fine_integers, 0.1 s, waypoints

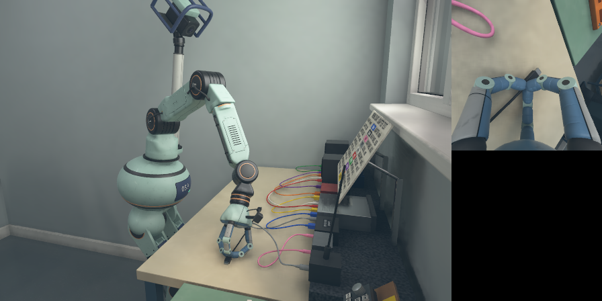R 434 -458 5, -3 -58 -82, -89 -36 28, 1, tips 0 -9 132, 6 3 130, -8 7 132. Base. Camera 692 -1206 487, -32 92 -21, 95 32 -3
43407,-45774,544,21906,-13549,3919,147,0,-939,13215,564,328,13019,-794,654,13233,0,0,0

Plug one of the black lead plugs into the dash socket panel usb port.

43453,-45702,3306,21874,-13553,4009,0,0,-439,12915,-36,28,12719,-94,54,12733,19,0,-5
